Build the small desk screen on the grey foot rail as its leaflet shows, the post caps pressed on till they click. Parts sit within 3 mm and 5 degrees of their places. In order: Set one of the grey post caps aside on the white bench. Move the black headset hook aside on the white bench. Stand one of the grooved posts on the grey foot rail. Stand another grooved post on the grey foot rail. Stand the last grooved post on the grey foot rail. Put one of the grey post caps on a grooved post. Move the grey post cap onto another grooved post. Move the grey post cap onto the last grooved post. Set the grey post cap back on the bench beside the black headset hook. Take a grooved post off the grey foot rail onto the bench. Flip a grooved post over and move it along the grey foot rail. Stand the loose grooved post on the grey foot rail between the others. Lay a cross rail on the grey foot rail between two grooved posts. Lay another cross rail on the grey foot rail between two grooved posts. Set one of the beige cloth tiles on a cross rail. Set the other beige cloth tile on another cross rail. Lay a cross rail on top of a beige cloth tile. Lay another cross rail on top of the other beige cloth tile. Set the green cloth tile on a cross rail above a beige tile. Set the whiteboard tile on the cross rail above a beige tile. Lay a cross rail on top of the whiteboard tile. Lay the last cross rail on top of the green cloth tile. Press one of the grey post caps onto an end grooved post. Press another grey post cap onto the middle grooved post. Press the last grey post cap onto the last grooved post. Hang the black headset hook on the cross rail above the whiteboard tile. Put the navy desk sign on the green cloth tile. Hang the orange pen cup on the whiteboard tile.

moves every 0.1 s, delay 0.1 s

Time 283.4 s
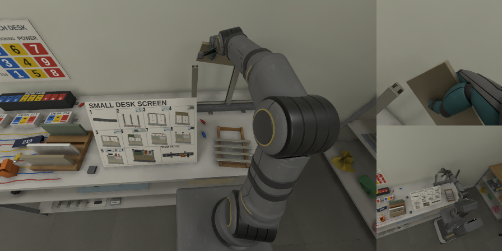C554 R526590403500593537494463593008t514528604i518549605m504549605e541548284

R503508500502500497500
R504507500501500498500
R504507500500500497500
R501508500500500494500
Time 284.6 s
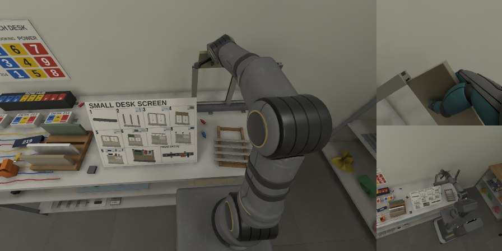C554 R527595403513594533488469594008t513528604i518549605m504549605e539549287

R499499508482500499500
R499500508482500499500
R499500508482500500500t499508498
R499500508483500500500
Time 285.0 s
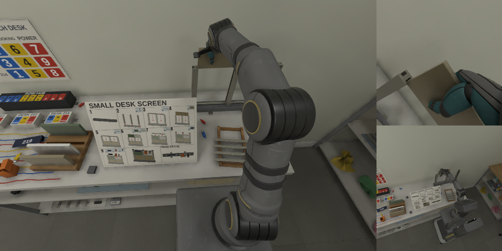C554 R526595404514598514488487599008t513528604i518549605m504549605e539554296

R500501507487500500500
R500502506491500499500
R500502504
hold
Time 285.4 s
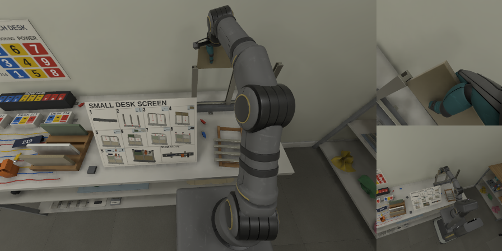C554 R526596406515599500488501599008t513528604i518549605m504549605e539559304

R501500501499500500500
hold
hold
R501500500
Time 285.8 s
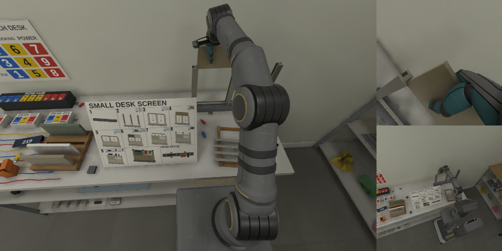C554 R526596406515599499488503599008t513528604i518549605m504549605e539560305

R501501500
R500507500
R500514500500501500500
R500520500500502499500
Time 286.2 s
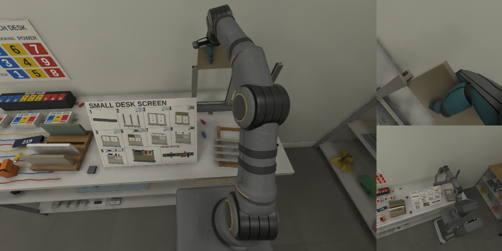C554 R526598406515599499489503599008t513528604i518549605m504549605e539560305

R500523500
R500524500501502499500
R500526500
R501531500
